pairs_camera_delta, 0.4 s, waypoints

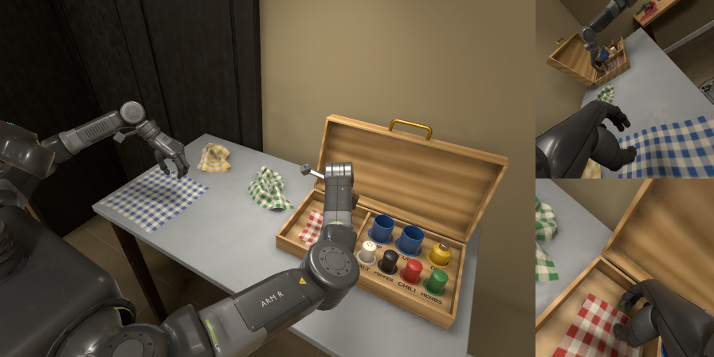R 210 115 958, -8 86 50, 53 -39 75, 30, tips 15 25 124, 24 69 125, 6 70 126, -10 40 66, -22 39 59. L -312 -18 1007, 1 79 61, -95 -17 24, 34, tips 15 -23 124, 23 -71 125, 6 -72 125, -10 -40 66, -21 -39 59. Base. Camera 724, -1 -79 -62

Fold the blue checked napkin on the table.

R: position x=+0 y=-24 z=-18 rotation rx=+1.1 ry=+0.0 rz=-0.8 grip=-1 thumb thumb_x=+0 thumb_y=-1 thumb_z=+0 index index_x=+0 index_y=+0 index_z=+0 middle middle_x=+0 middle_y=+0 middle_z=+0 ring ring_x=+0 ring_y=+0 ring_z=+0 little little_x=+0 little_y=+0 little_z=+0 | L: position x=+0 y=+0 z=+0 grip=+1 thumb thumb_x=+0 thumb_y=+0 thumb_z=+0 index index_x=+0 index_y=+1 index_z=+0 ring ring_x=+0 ring_y=+0 ring_z=+0 little little_x=+0 little_y=+0 little_z=-1 | base forward=+0 left=+0 turn_left=+0.0
